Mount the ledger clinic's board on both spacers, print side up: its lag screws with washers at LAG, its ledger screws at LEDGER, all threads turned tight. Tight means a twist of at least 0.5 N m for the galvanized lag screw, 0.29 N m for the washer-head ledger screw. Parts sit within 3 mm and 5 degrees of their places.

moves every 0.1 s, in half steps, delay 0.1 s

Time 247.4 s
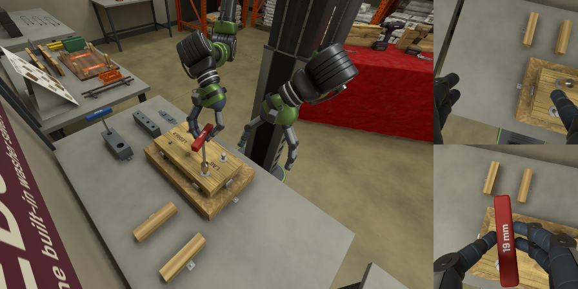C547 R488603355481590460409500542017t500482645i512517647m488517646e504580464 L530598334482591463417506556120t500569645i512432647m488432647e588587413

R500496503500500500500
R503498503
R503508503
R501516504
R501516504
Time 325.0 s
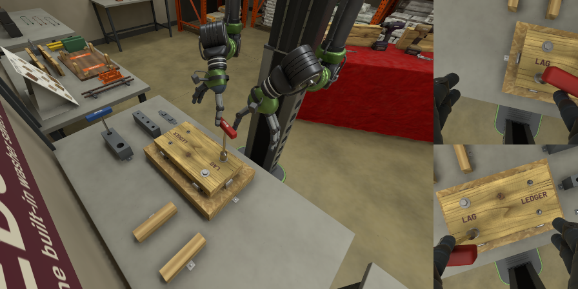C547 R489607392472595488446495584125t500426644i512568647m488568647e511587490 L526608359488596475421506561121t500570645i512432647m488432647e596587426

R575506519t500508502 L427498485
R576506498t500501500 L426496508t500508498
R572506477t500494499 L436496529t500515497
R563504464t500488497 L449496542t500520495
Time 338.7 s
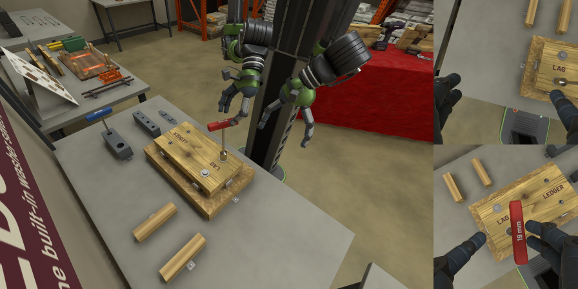C547 R507597372458589484464500593049t500467646i512533646m488534647e516584475 L546597353481591464419506558116t500568646i512434647m488434647e597586435

Rt500499500i500501500
Rm500499500
hold
hold
R493516515t500505500i500495500m500495500
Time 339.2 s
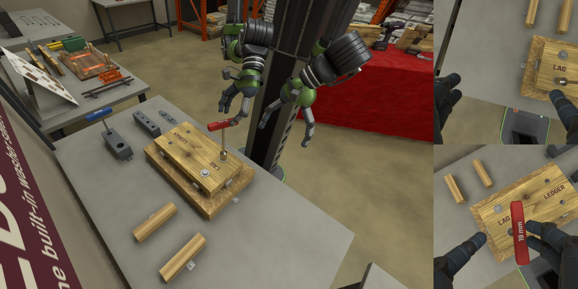C547 R507596372458589483464501593050t500466645i512533646m488533647e516584475 L546597353481591464419506558116t500568646i512434647m488434647e597586435

R487532527503500500500
R485550534t500505500m500495500
R488554531t500505500i500495500m500495500
R493552521t500504499i500497500m500496499
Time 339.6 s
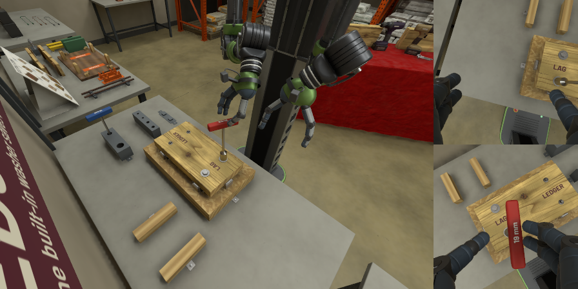C547 R506600374458589484464500593042t500471645i512529646m488529647e515585478 L546597353481591464419506558116t500568646i512434647m488434647e597586435

R496544513t500517495i500487497m500486497
R500530506t500505499i500497499m500496499
Rt500514496i500489497m500489497
Rt500491503i500504502m500505502
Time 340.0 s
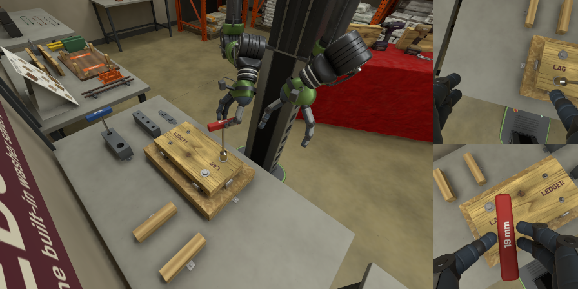C547 R505608376458589484464500593021t500482643i512521645m488520645e515586483 L546597354481591464419506558116t500568646i512434647m488434647e597586435

hold
Rt500489503i500506502m500507502
R500498503t500495501
Rt500499500i500501500m500501500
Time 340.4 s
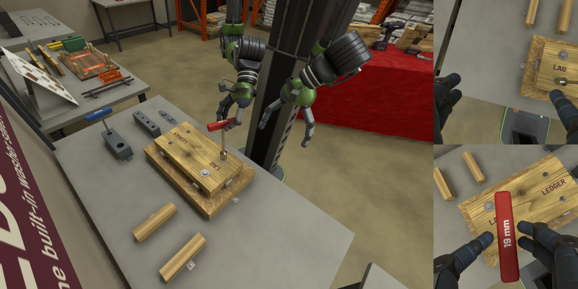C547 R505609376458589484464500593033t500474646i512524647m488524647e515586483 L546597353481591464419506558116t500568646i512434647m488434647e597586435

hold
Rt500501500
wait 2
Rt500506500i500495500m500494500
hold
Rt500506500i500495500m500494500
Rt500506500i500495500m500494500
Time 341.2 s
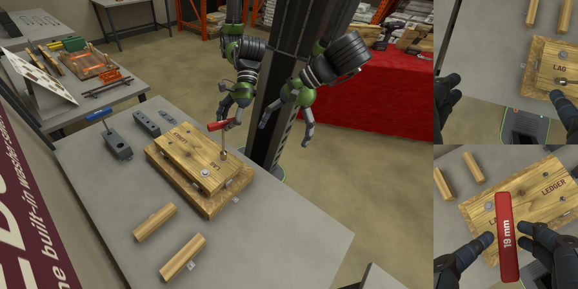C547 R505608376458589484464500593027t500477646i512522647m488522647e515586483 L546597353481591464419506558116t500568646i512434647m488434647e597586435

Rt500506500i500495500m500494500
Rt500506500i500495500m500494500
Rt500502499i500499499m500498499
Rt500505498i500496499m500496498
Rt500509496i500494498m500493497
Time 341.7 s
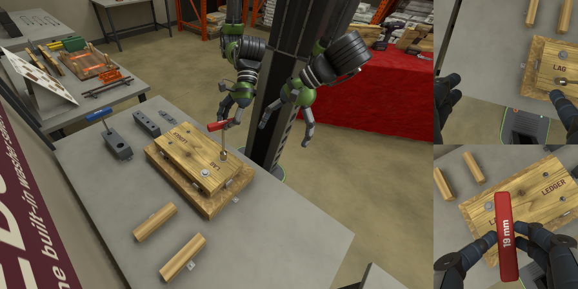C547 R505608376458589484464500593019t500482646i512518647m488517647e515586483 L546597353481591464419506558116t500568646i512434647m488434647e597586435

Rt500511496i500492498m500491497
R501488501i500493497
R501472501i500492497
R493448504499498501500
R480426508499496501500
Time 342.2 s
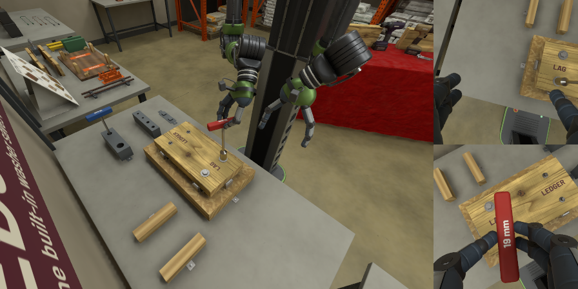C547 R505607376458589484464500593018t500483646i512518646m488517647e515586483 L546597353481591464419506558116t500568646i512434647m488434647e597586435

R450426518499490501500
R415444527500484500500
R384468536500480500500
R367486541500478500500
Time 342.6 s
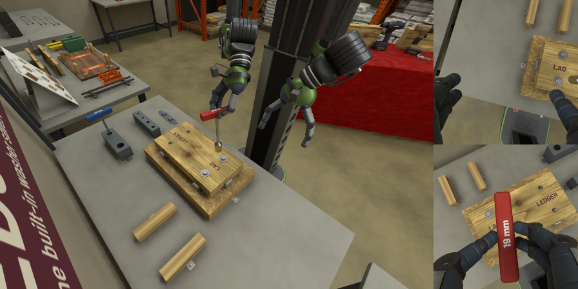C547 R497597378459589482459500591017t500483646i512517646m488517647e514586482 L546597353481591464419506558116t500568646i512434647m488434647e597586435

R358494544500476500500
R357496545499476501500
R358496544499476501500
R358498544499476501500
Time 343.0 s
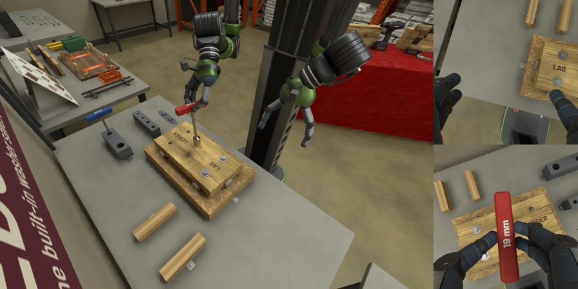C547 R475596384462589477448500586017t500483646i512517646m488517647e510586486 L546597354481591464419506558116t500568646i512434647m488434647e597586435

R358498544499476501500
R358498544499476501500
R357496542500476503500
R357498542500478503500
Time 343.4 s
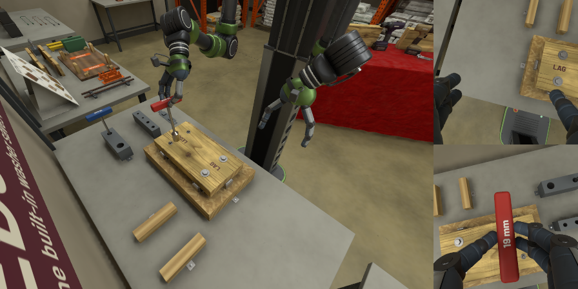C547 R454596390465589471438501578017t500483646i512517646m488517647e505586485 L546597354481591464419506558116t500568646i512434647m488434647e597586435

R355502538501480501500
R355506535500484500500
R355510530500488500500
R357516525
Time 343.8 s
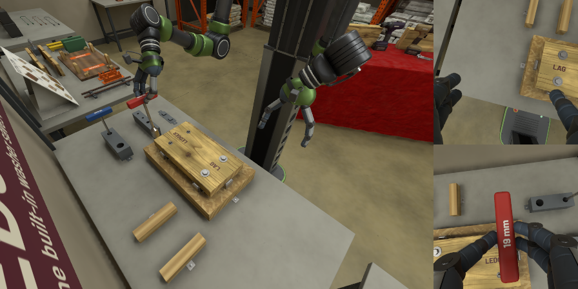C547 R431597396468589468430500571017t500483646i512517646m488517647e496584481 L546597354481591464419506558116t500568646i512434647m488434647e597586435

R356520521
R357524520
R360524517
R365522514
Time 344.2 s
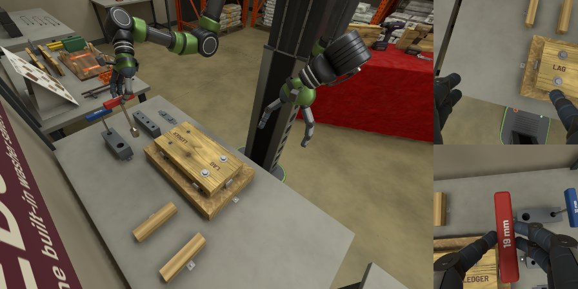C547 R409601399469589467428500569017t500483646i512517646m488517647e483579476 L546597354481591464419506558116t500568646i512434647m488434647e597586435

R382518511
R407514510
R438508508
R467504507 L504500501
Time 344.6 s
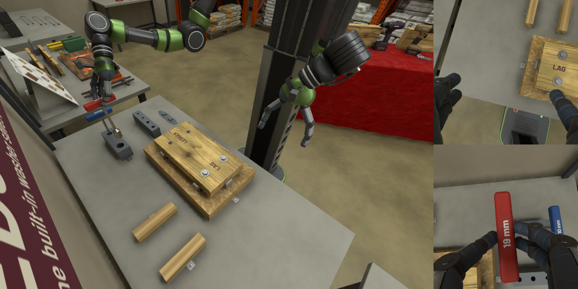C547 R391605400469589467428500569017t500483646i512517646m488517647e470573473 L546597354481591464419506558116t500568646i512434647m488434647e597586435

R487498504
hold
hold
hold
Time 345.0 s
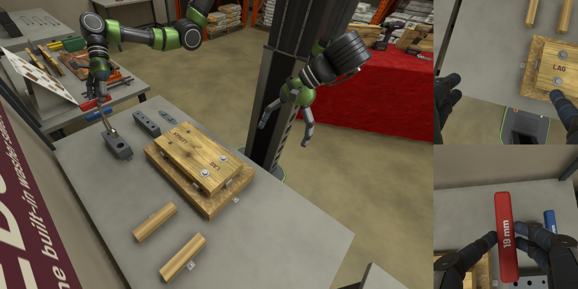C547 R388605401468589467428500570017t500483646i512517646m488517647e467571473 L546597354481591464419506558116t500568646i512434647m488434647e597586436

hold
hold
hold
R506498500
hold
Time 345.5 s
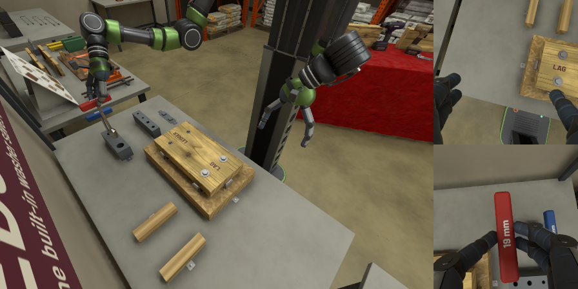C547 R387605401468589467428500570017t500483646i512517646m488517647e467571473 L546597354481591464419507558116t500568646i512434647m488434647e597586436

hold
R504496501
hold
hold
R506518506503500506500
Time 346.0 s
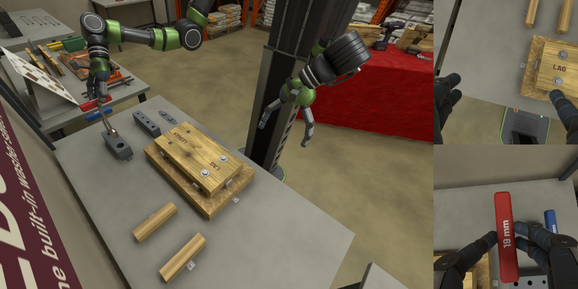C547 R388605400468589467428500570017t500483646i512517646m488517647e467571473 L546597354481591464419506558116t500568646i512434647m488434647e597586436

R510540510506500511500
R511564511507500513500
R508572509
R506570506503500506500
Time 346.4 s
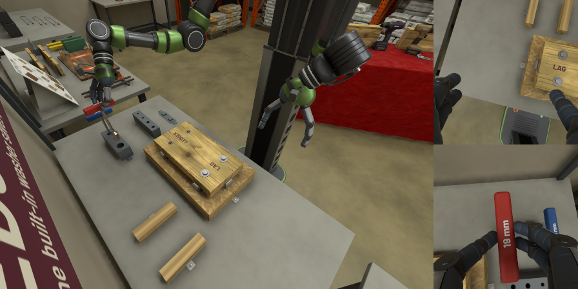C547 R389612402464588470428495570017t500483646i512517646m488517647e470573473 L546597354481591464419507558116t500568646i512434647m488434647e597586436

R503562503
R503550503
R504536501
R504522501
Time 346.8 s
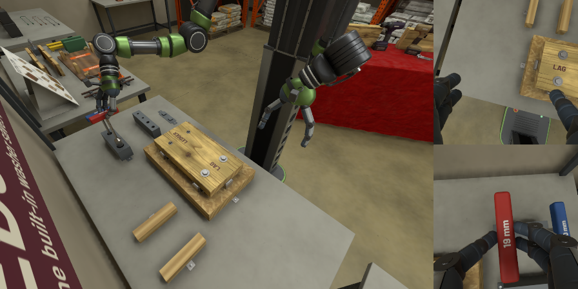C547 R389622402463588470428493570017t500483646i512517646m488517647e472574474 L546597354481591464419506558116t500568646i512434647m488434647e597586435

hold
hold
hold
hold
R501512501501500501500
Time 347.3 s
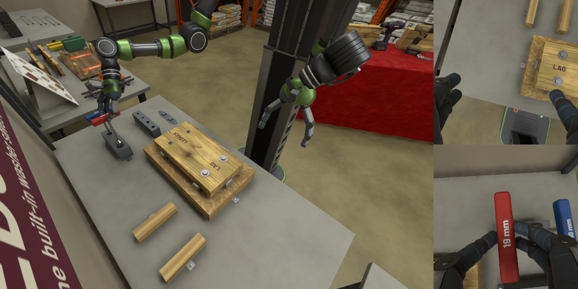C547 R389624402463588470428493570017t500483646i512517646m488517647e472574474 L546597354481591464419506558116t500568646i512434647m488434647e597586436

R499530501
R500546500
R500552500
R500546500
